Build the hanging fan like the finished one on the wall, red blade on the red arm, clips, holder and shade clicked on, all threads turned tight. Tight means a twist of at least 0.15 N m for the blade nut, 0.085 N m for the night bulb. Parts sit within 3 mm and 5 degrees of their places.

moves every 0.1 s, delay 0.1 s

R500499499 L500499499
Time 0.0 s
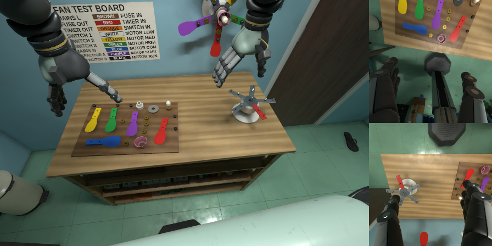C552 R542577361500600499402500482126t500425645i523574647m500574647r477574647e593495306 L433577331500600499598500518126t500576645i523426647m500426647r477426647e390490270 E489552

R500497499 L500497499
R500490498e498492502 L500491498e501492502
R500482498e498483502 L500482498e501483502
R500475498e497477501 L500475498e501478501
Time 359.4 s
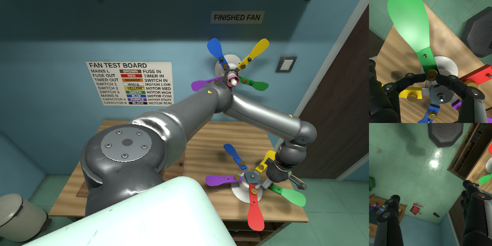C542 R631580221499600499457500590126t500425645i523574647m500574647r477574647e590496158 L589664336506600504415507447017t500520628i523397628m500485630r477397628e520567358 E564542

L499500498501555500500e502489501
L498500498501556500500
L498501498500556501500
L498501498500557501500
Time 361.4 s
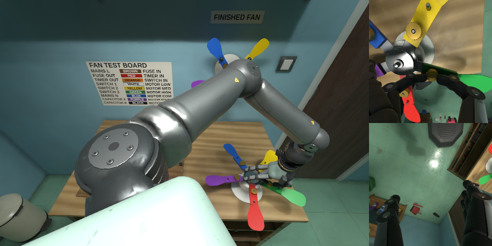C542 R631580221499600499457500590126t500425645i523574647m500574647r477574647e590497158 L587664335494600503590507456017t500520629i523397628m500486630r477397628e534547350 E564542

L498501500501557501500e500503500
L498501500500556501500e498502502
L499501499500555501500
L499501499500553500500
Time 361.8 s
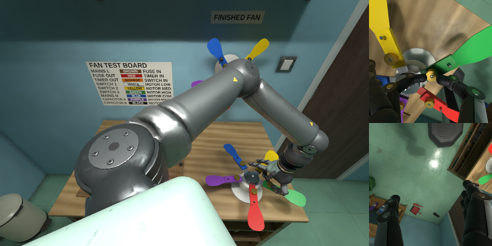C542 R631580221499600499457500590126t500425645i523574647m500574647r477574647e590496158 L588664335498600507528507404017t500520628i523397628m500486630r477397628e533547351 E564542

L498500499501534500500
L498500499500512500500
hold
L498500499500500500500
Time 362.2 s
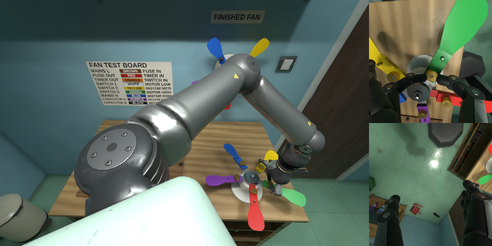C542 R631579221499600499457500590126t500425645i523574647m500574647r477574647e590496158 L588664335501600507487507401017t500520628i523397628m500486630r477397628e532544351 E564542

hold
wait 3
L498501499500499500500t500496498m500508496
Lt500501500m500501500
L498500499500499500500m500499500
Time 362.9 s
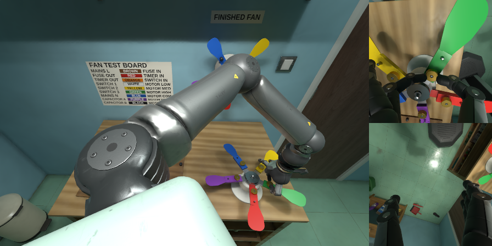C542 R631579221499600499457500590126t500425645i523574647m500574647r477574647e590496158 L588664335501600507488507401017t500520628i523397628m500486630r477397628e533544351 E564542

L498500499500496500500
L498499499500477500500t500502500m500499500
L498498499500456500500t500502500m500498500
L498498499500447499500t500505500m500494500
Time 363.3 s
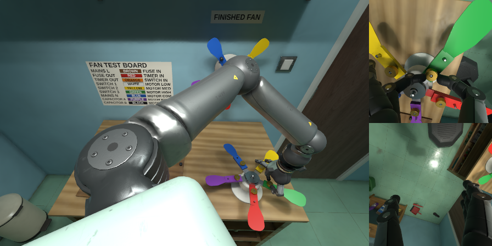C542 R631579221499600499457500590126t500425645i523574647m500574647r477574647e590496158 L588664335499600507513507401019t500521628i523397628m500484630r477397628e533545351 E564542

L498497500500446499500t500508500i500500501m500489500r500500501
L498498500499444499500t500506500m500491500
L498499499499444499500t500503501i500501501
L499500499500445500500m500498500
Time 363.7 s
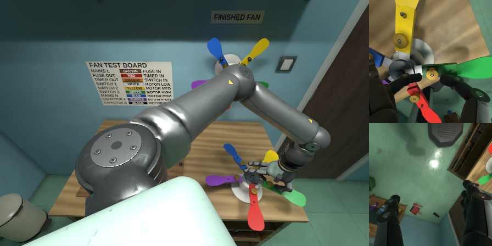C542 R631579221499600499457500590126t500425645i523574647m500574647r477574647e590496158 L587663335495600504581507442034t500527628i523396628m500475630r477396628e531551352 E564542

L499500499500444500500r500501501
L499500498499444499500e498510502
L499499499499444499500
L499499499500444499500
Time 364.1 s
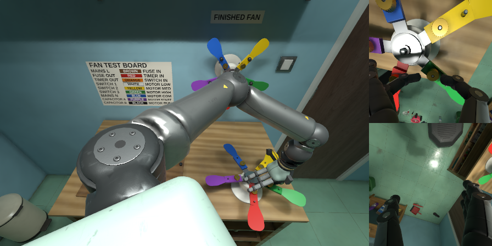C542 R631580221499600499457500590126t500425645i523574647m500574647r477574647e590496158 L587663334493600498597507522035t500527629i523398629m500474630r477397629e529557353 E564542

L499500499500445500500e496508502
L499499500499445500500
L500499499499444499500e492508505
L499500499500444499500
